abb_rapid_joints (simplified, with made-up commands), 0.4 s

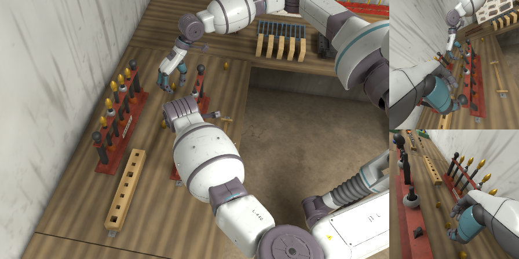R joints 53 82 -34 100 90 -52 -9, 648 -533 131, -9 4 -100, 93 37 -7, 34, tips 22 31 153, 34 85 154, 9 85 154. L joints 119 21 -94 98 95 -50 -5, 669 -185 254, 1 0 -100, -18 98 0, 34, tips 22 -31 153, 34 -85 155, 9 -85 154. Torso joints 451. Camera 724 554 1172, -9 -63 -77, -99 15 0
T_ROB_R: MoveAbsJ [52.6,82.0,-34.3,100.4,90.3,-51.6,-9.0], v10, fine, tool0;
T_ROB_R: g_MoveTo 34.1;
T_ROB_R: Set_thumb [21.6,30.6,153.4];
T_ROB_R: Set_index [34.2,84.9,154.3];
T_ROB_R: Set_middle [9.1,85.2,154.3];
T_ROB_L: MoveAbsJ [119.4,21.3,-94.0,97.5,95.4,-49.6,-5.1], v10, fine, tool0;
T_ROB_L: g_MoveTo 33.7;
T_ROB_L: Set_thumb [21.9,-31.2,152.9];
T_ROB_L: Set_index [34.0,-85.3,154.8];
T_ROB_L: Set_middle [9.3,-85.3,154.2];
Set_torso [451.2];

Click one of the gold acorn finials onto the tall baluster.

T_ROB_R: MoveAbsJ [56.8,72.3,-34.9,88.1,102.5,-61.8,-49.8], v150, fine, tool0;
T_ROB_R: g_MoveTo 33.7;
T_ROB_R: Set_thumb [21.7,30.6,153.5];
T_ROB_R: Set_index [34.1,84.3,154.3];
T_ROB_R: Set_middle [8.7,85.9,154.1];
T_ROB_L: MoveAbsJ [119.3,21.3,-94.1,97.5,95.4,-49.6,-5.0], v10, fine, tool0;
T_ROB_L: g_MoveTo 33.6;
T_ROB_L: Set_thumb [21.7,-31.2,152.9];
T_ROB_L: Set_index [33.2,-85.2,153.9];
T_ROB_L: Set_middle [9.3,-85.2,154.2];
